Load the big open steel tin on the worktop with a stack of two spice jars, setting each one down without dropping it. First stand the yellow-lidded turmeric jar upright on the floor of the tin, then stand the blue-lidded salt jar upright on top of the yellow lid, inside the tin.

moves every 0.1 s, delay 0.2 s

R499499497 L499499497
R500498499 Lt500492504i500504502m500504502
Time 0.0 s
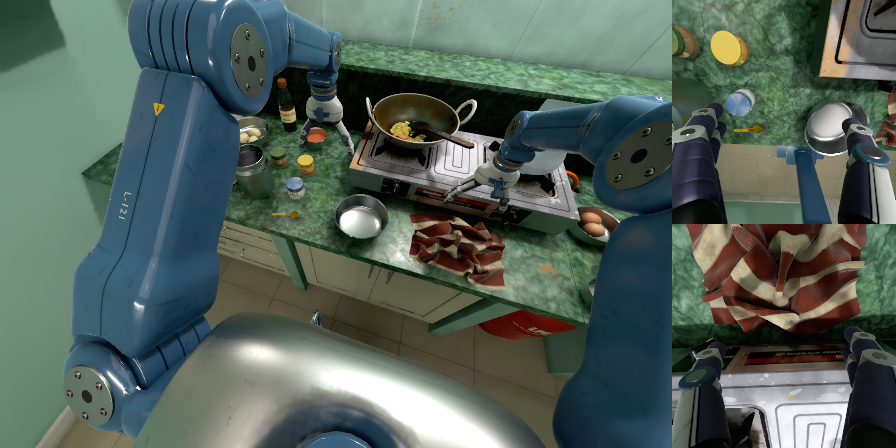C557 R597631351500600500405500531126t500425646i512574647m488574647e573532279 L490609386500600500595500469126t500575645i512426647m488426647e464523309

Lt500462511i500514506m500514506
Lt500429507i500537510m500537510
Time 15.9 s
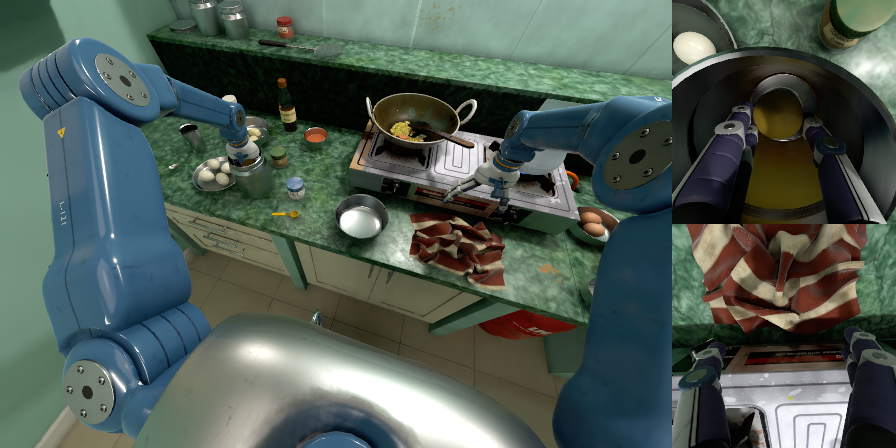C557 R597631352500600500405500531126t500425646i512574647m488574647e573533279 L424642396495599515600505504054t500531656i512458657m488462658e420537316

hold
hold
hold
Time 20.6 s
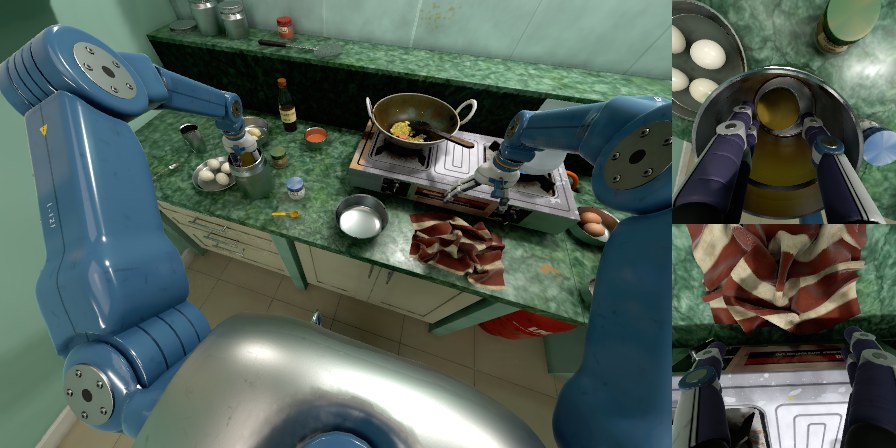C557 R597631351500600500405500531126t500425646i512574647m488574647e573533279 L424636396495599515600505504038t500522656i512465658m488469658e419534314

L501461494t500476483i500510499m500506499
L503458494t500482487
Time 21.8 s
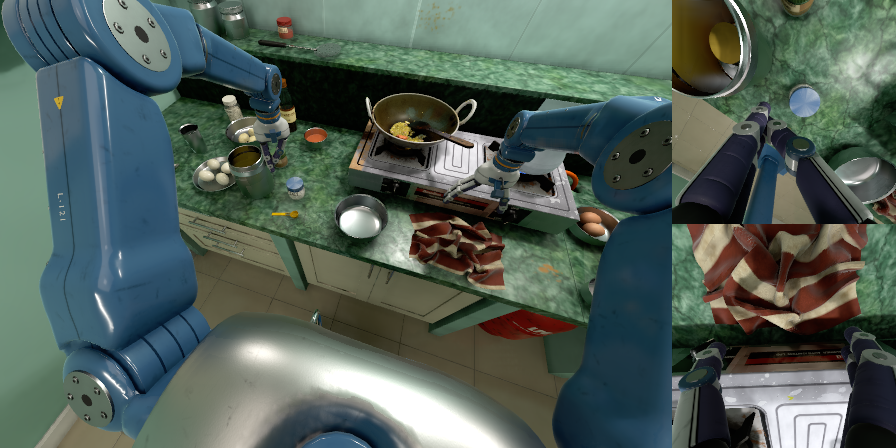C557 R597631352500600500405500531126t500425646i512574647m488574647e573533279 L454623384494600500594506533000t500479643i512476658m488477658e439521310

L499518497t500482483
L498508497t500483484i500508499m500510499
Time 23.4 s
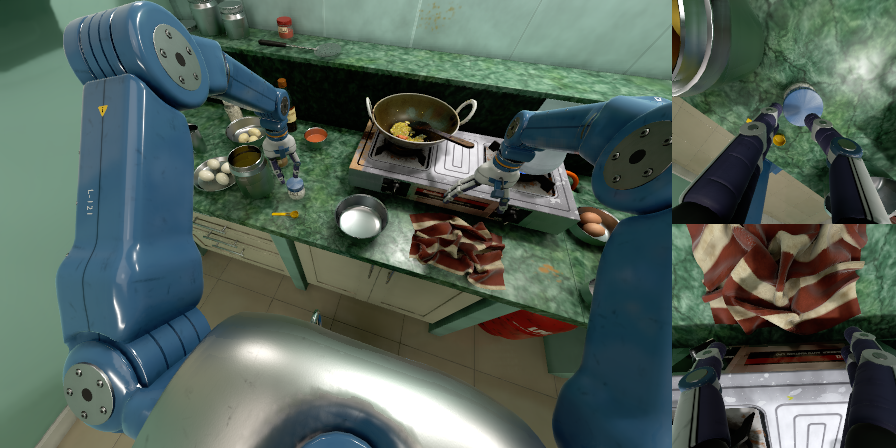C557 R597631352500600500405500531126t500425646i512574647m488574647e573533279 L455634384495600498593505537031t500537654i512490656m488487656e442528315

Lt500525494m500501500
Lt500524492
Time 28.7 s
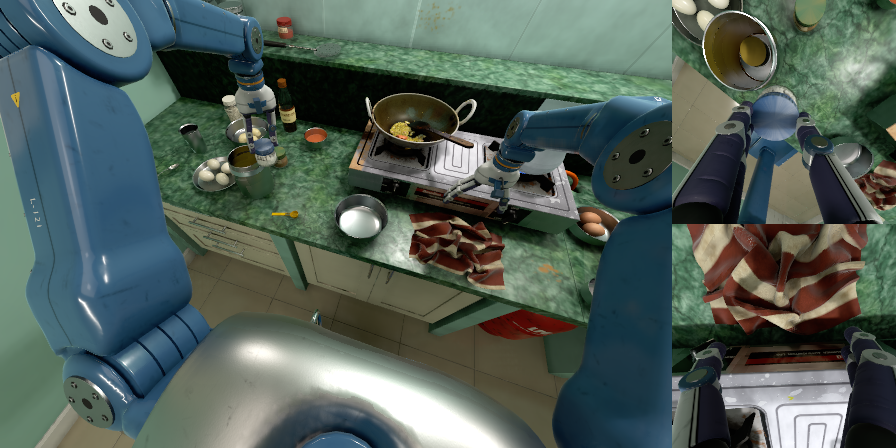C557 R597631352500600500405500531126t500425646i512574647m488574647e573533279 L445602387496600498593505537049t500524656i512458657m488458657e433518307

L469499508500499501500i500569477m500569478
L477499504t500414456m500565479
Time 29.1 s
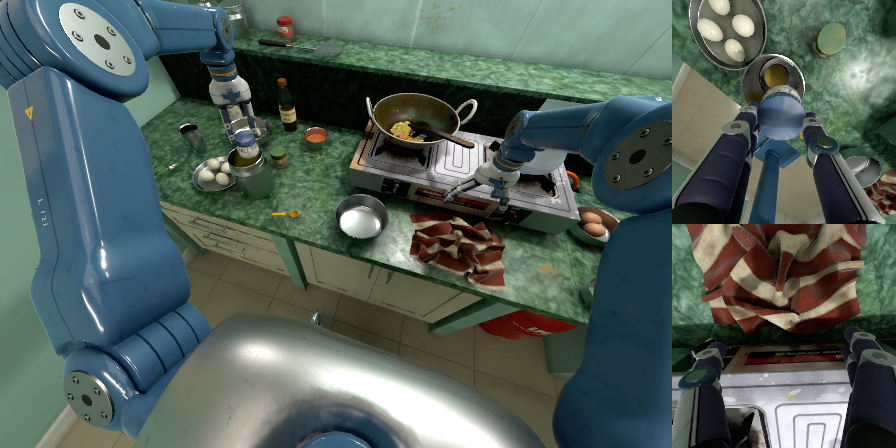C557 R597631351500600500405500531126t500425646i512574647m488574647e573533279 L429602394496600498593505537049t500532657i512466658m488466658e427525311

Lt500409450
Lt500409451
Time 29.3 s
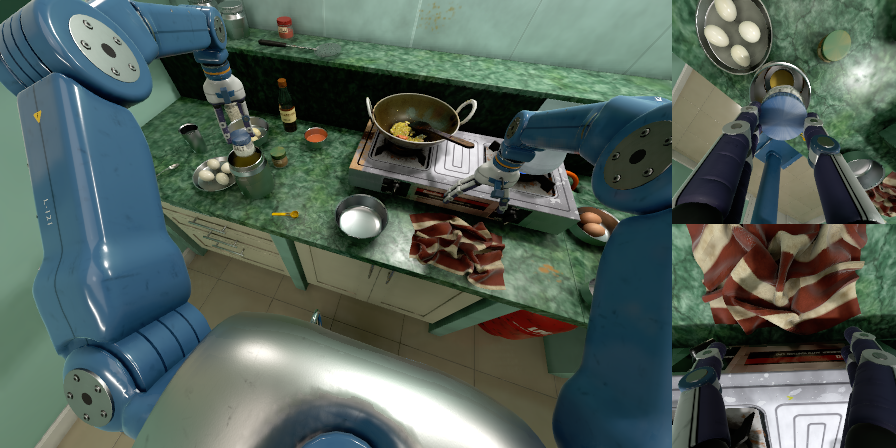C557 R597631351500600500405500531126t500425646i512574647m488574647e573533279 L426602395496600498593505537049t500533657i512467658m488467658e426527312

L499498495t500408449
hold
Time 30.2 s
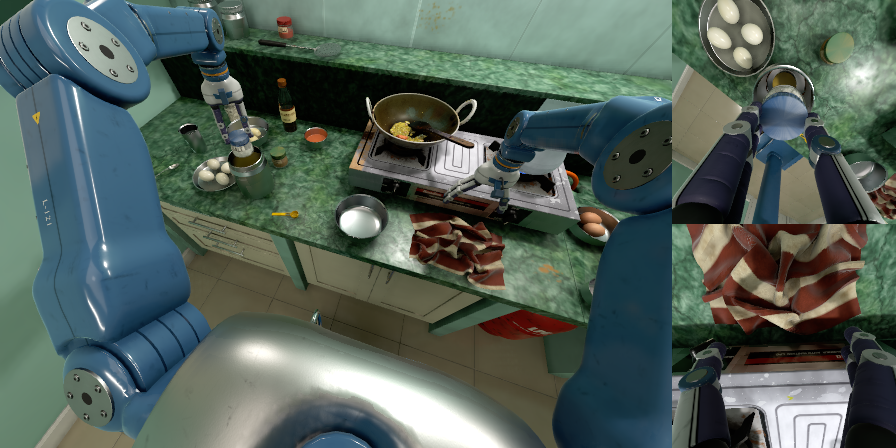C557 R597631352500600500405500531126t500425646i512574647m488574647e573533279 L424603395495600498593505537049t500534657i512468658m488467658e425527312

L496529495t500406445
L497528495
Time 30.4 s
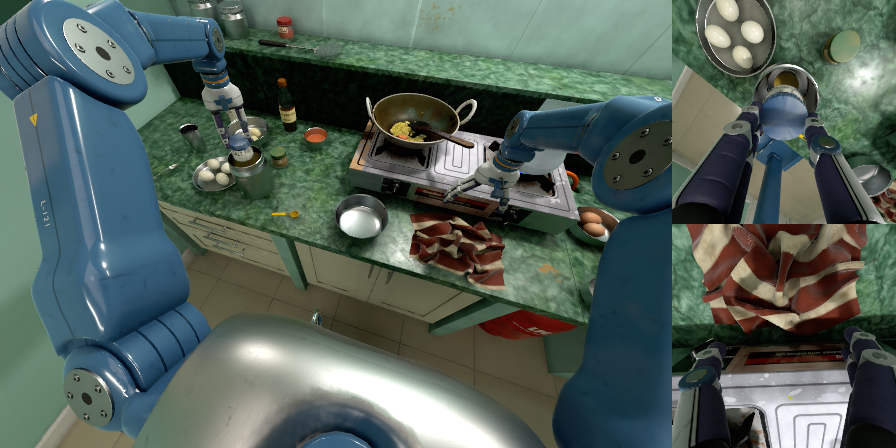C557 R597631352500600500405500531126t500425646i512574647m488574647e573533279 L424607395495600498593505537049t500534657i512468658m488467658e424528312

L498525496
L498521496t500407447
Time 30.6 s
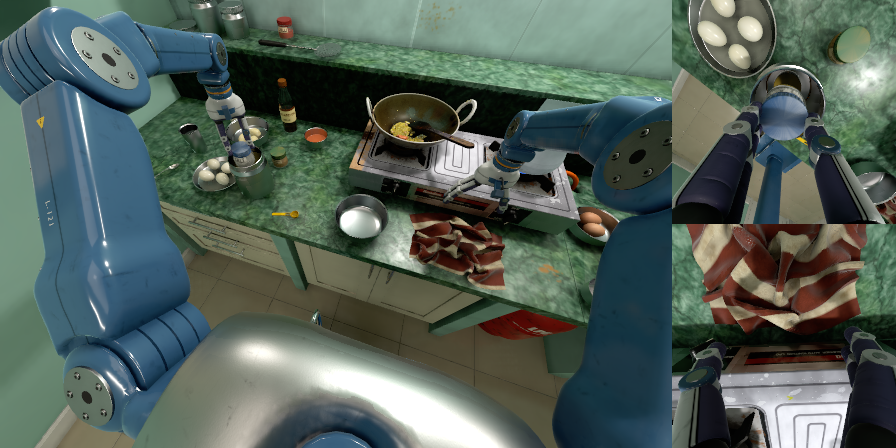C557 R597631352500600500405500531126t500425646i512574647m488574647e573533279 L423614394495600498593505537049t500534657i512468658m488467658e423530313

L498517495
L498511495t500405445
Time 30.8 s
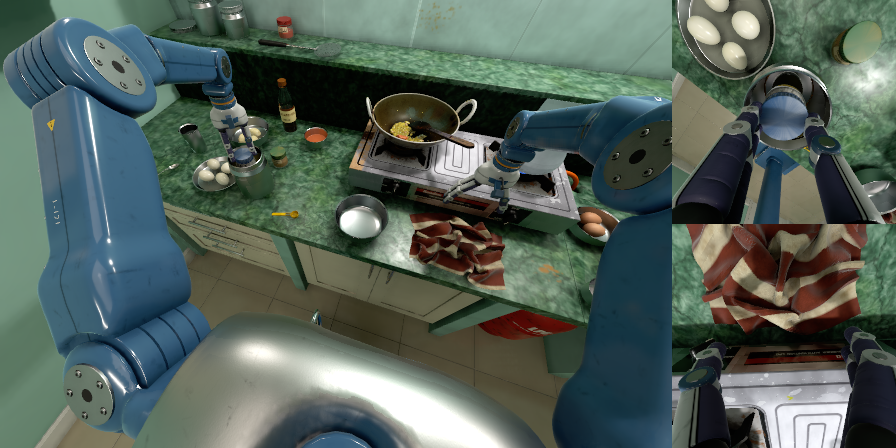C557 R597631351500600500405500531126t500425646i512574647m488574647e573533279 L423620394495600498593505537049t500534657i512468658m488467658e423533315

L498507496
L498504496t500406445
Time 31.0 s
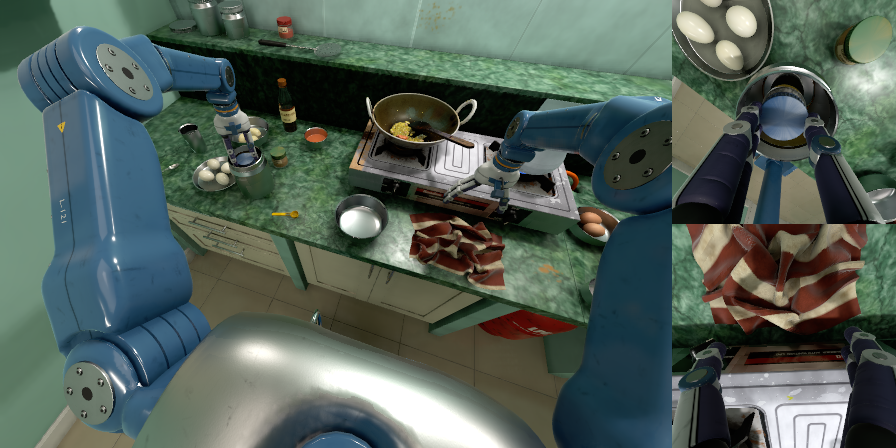C557 R597631351500600500405500531126t500425646i512574647m488574647e573533279 L423624394495600498593505537049t500534657i512468658m488467658e423534316

L498501496t500407447
L498500495t500407448
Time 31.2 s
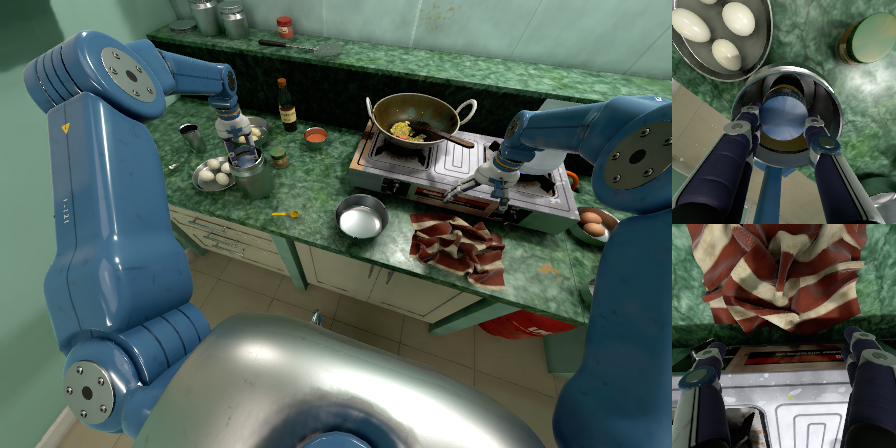C557 R597631351500600500405500531126t500425646i512574647m488574647e573533279 L423626394495600498593505537049t500534657i512468658m488467658e423535316

Lt500405445
hold
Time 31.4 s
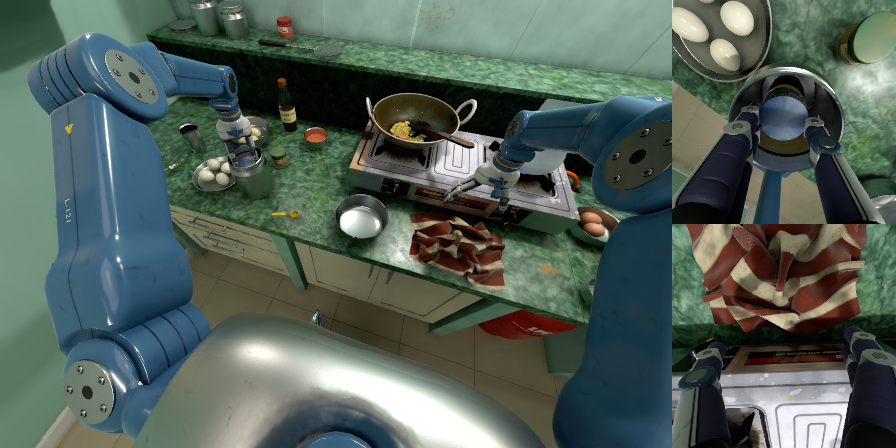C557 R597631351500600500405500531126t500425646i512574647m488574647e573533279 L423627394495600498593505537049t500534657i512468658m488467658e423536316

Lt500406445
Lt500407447
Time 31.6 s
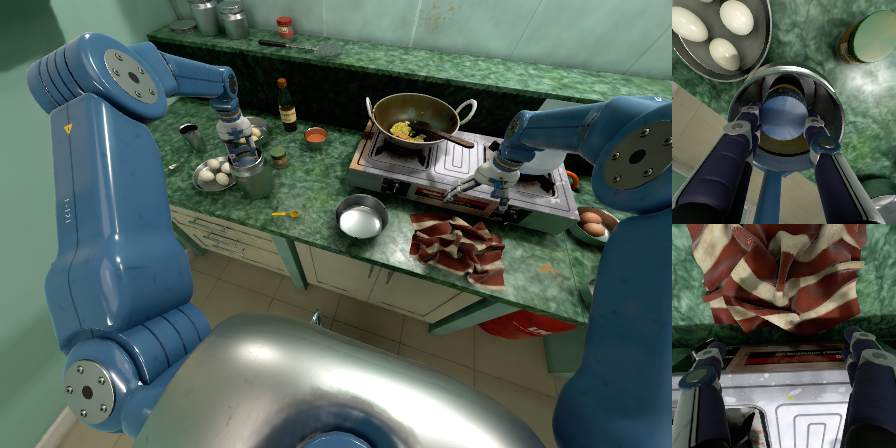C557 R597631352500600500405500531126t500425646i512574647m488574647e573533279 L423627394495600498593505537049t500534657i512468658m488468658e423535316

Lt500436480i500510499m500510499
Lt500476498i500498500m500498500
Lt500505500
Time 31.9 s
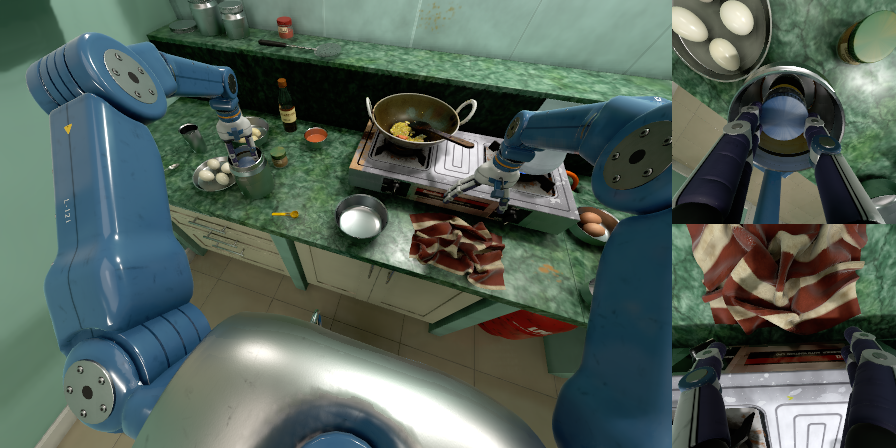C557 R597631352500600500405500531126t500425646i512574647m488574647e573533279 L423627394495600498593505537049t500534657i512468658m488467658e423535316

Lt500516500i501511501
Li500514501m500513501
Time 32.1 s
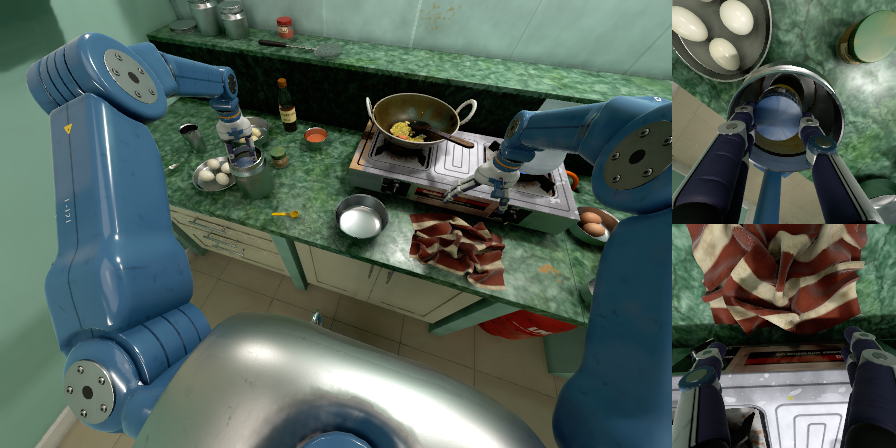C557 R597631352500600500405500531126t500425646i512574647m488574647e573533279 L423627394495600498593505537050t500523656i512455657m488455657e423535316

Li501506500m499506500
Lt500499500i500499500m500500499
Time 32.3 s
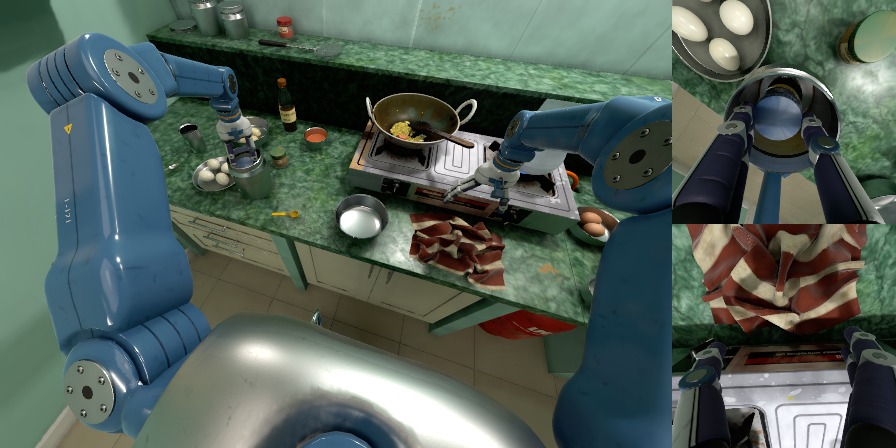C557 R597631351500600500405500531126t500425646i512574647m488574647e573533279 L423627394495600498593505537055t500533657i512460658m488460658e423535316

Lt500499500m500498500
Lt500499500i500498500
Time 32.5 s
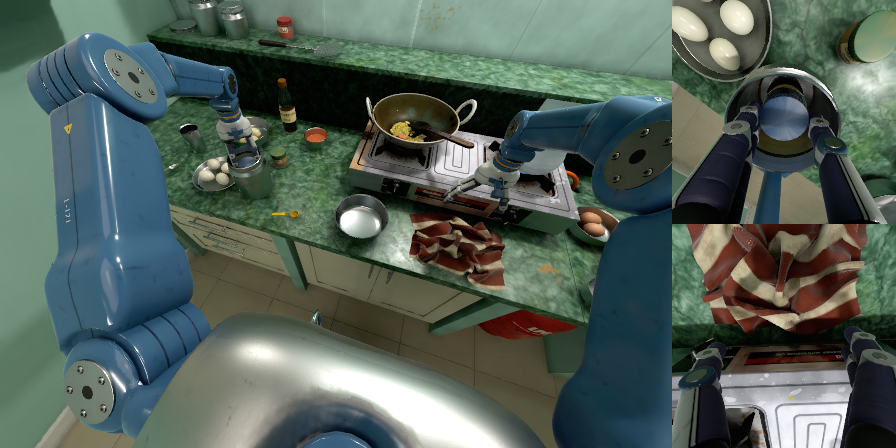C557 R597631352500600500405500531126t500425646i512574647m488574647e573533279 L423627394495600498593505537055t500538656i512466658m488466658e423535316

Lt500501500
Lt500502500
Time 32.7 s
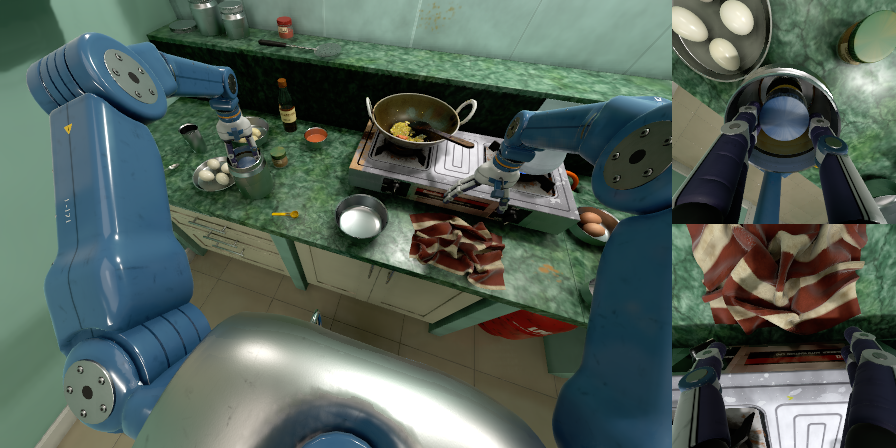C557 R597631352500600500405500531126t500425646i512574647m488574647e573533279 L423627394495600498593505537056t500538657i512464658m488464657e423535316

hold
hold
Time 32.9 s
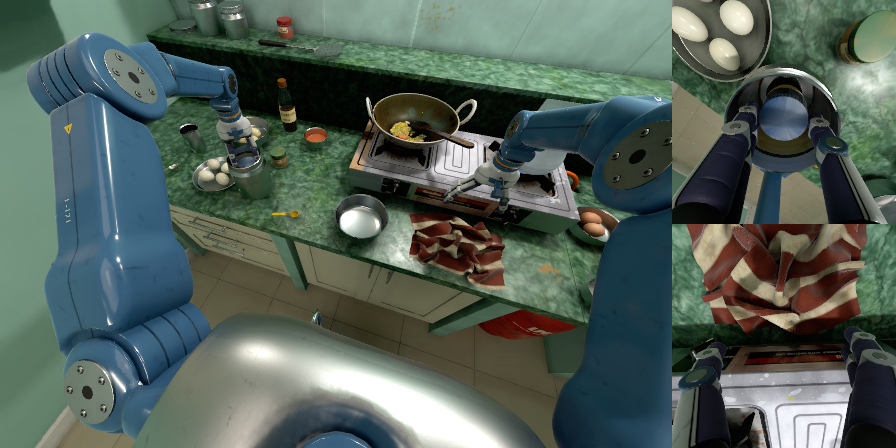C557 R597631352500600500405500531126t500425646i512574647m488574647e573533279 L423627394495600498593505537058t500538656i512464658m488463658e423535316

L496496496
L495493496
L496487496
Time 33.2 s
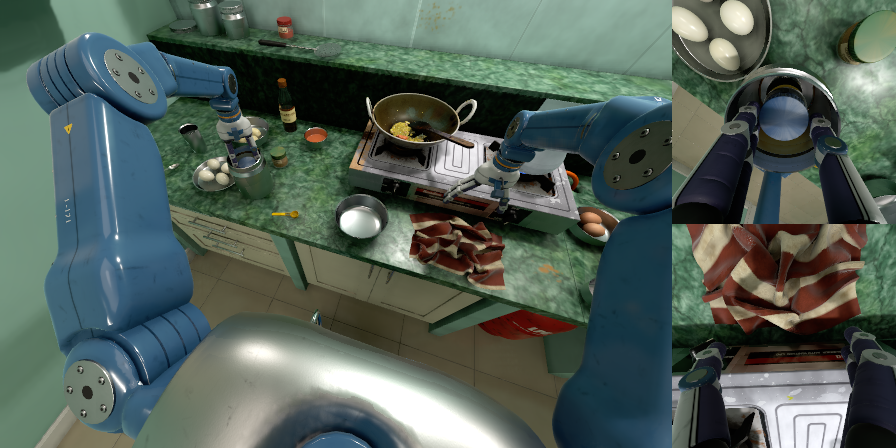C557 R597631352500600500405500531126t500425646i512574647m488574647e573533279 L423627394495600498593505537058t500539656i512464658m488464658e423535316

L497482495
L498476495
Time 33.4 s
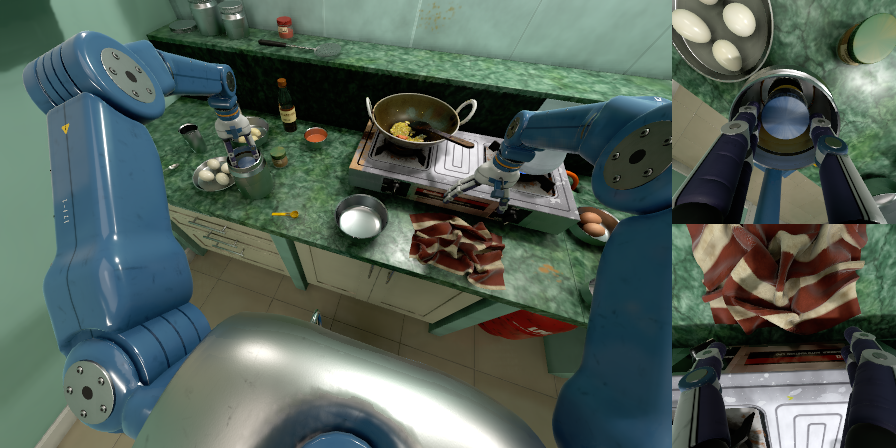C557 R597631352500600500405500531126t500425646i512574647m488574647e573533279 L422626394495600498593505537059t500540656i512464658m488464658e423535316

L498469495
L498461495
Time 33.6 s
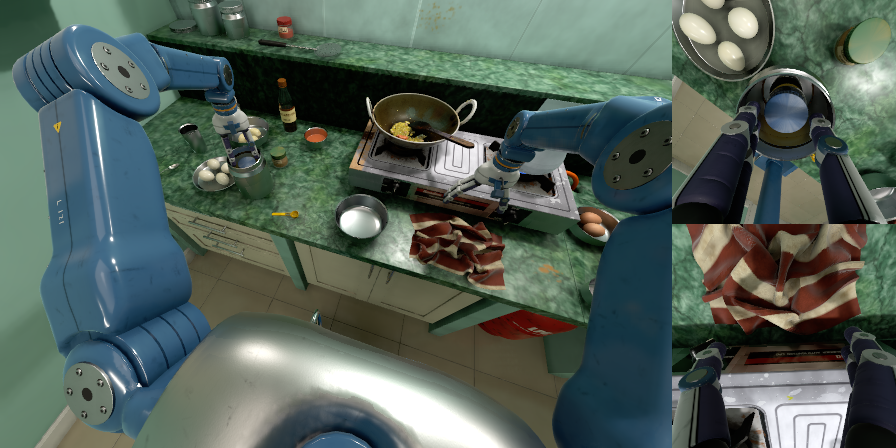C557 R597631352500600500405500531126t500425646i512574647m488574647e573533279 L422621394495600498593505537058t500539656i512464658m488464658e423534315

L498457495
L498462495
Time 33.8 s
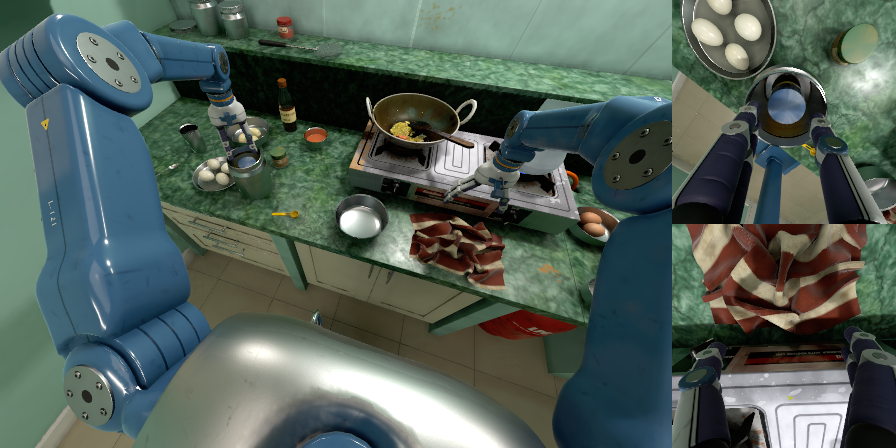C557 R597631351500600500405500531126t500425646i512574647m488574647e573533279 L423614394495600498593505537058t500539656i512464658m488464658e422531314

L498468495
L498478496
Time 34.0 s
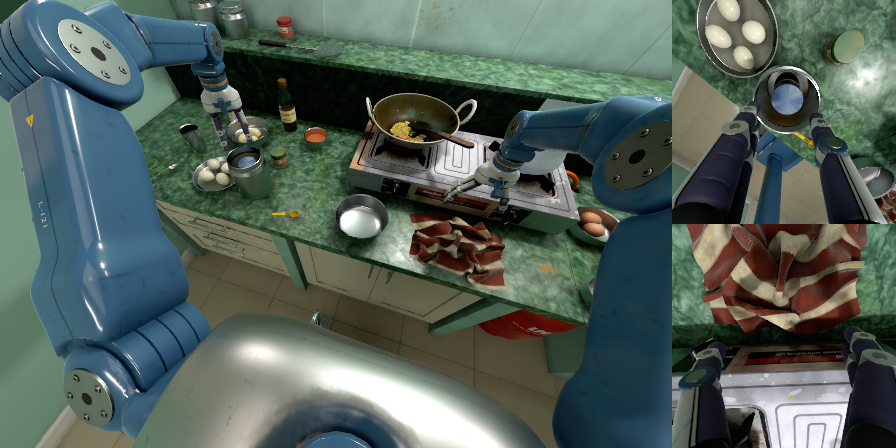C557 R597631352500600500405500531126t500425646i512574647m488574647e573533279 L423605394495600498593505537058t500539656i512464658m488464658e423528312

L498484496
L498491495
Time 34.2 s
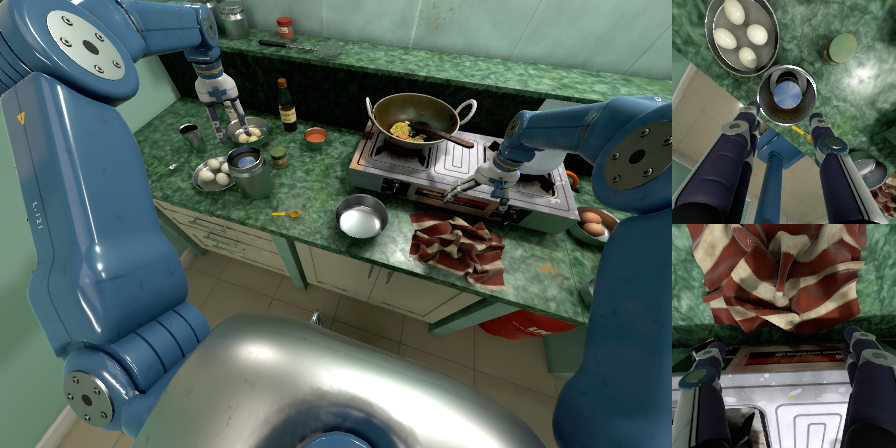C557 R597631352500600500405500531126t500425646i512574647m488574647e573533279 L423599394495600498593505537058t500539656i512464658m488464658e423526311

hold
hold
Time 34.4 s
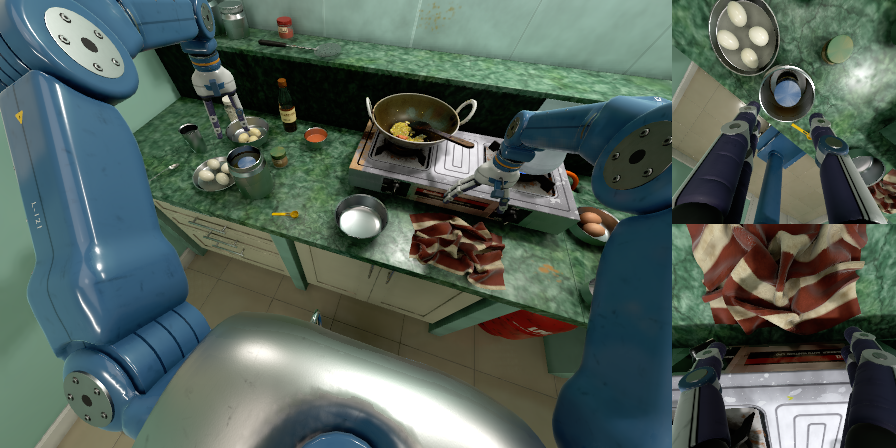C557 R597631352500600500405500531126t500425646i512574647m488574647e573533279 L423596394495600498593505537058t500539656i512464658m488464658e424525310

hold
hold
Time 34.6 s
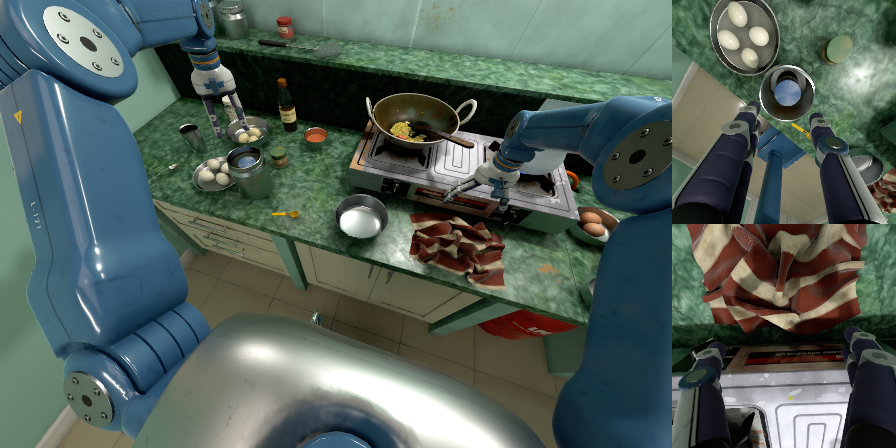C557 R597631352500600500405500531126t500425646i512574647m488574647e573533279 L423596394495600498593505537058t500539656i512464658m488464658e424525310

hold
hold
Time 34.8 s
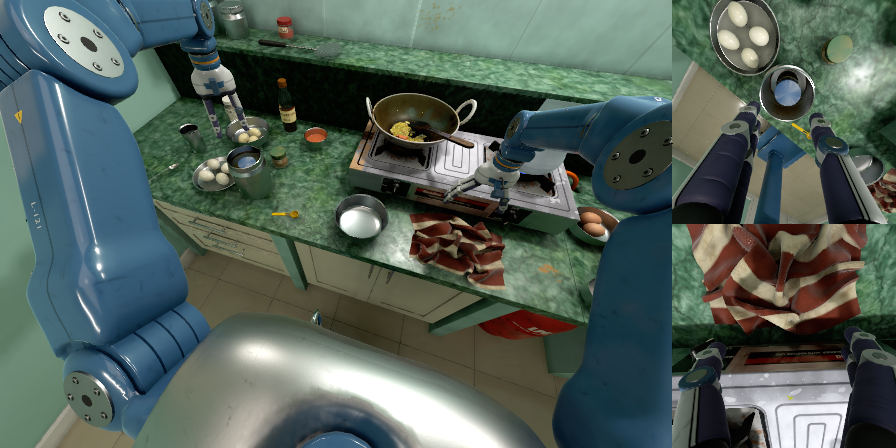C557 R597631352500600500405500531126t500425646i512574647m488574647e573533279 L423596394495600498593505537058t500539656i512464658m488464658e424525310

hold
hold
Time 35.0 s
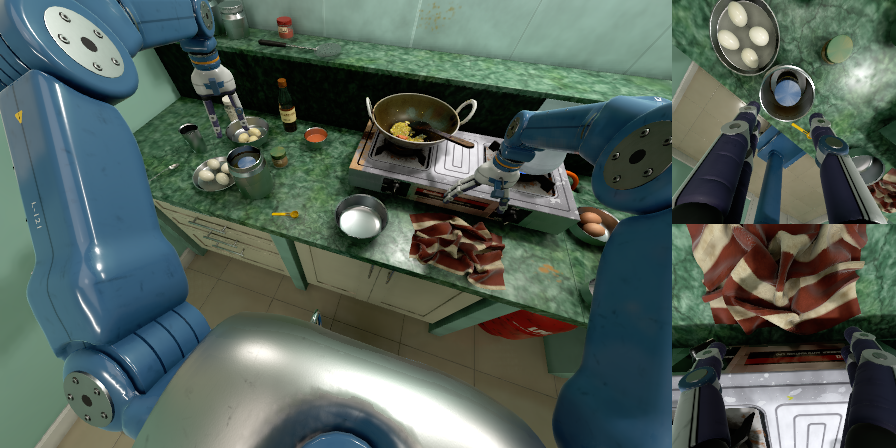C557 R597631352500600500405500531126t500425646i512574647m488574647e573533279 L423596394495600498593505537058t500539656i512464658m488464658e424525310

hold
hold
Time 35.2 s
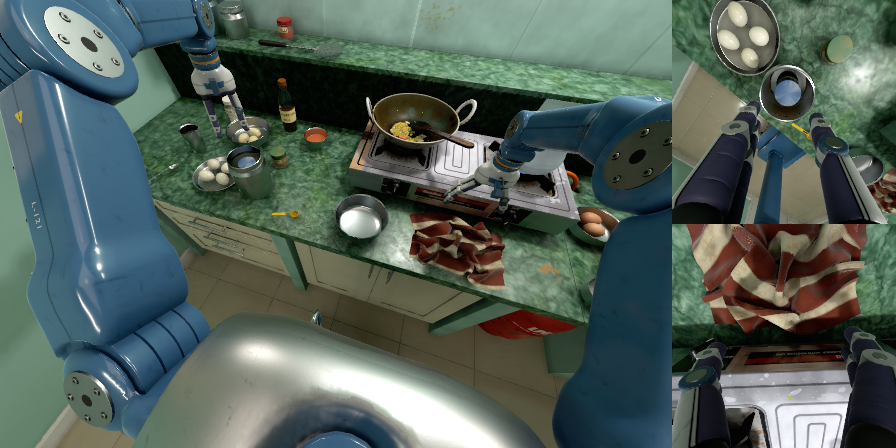C557 R597631352500600500405500531126t500425646i512574647m488574647e573533279 L423596394495600498593505537058t500539656i512464658m488464658e424525310

done
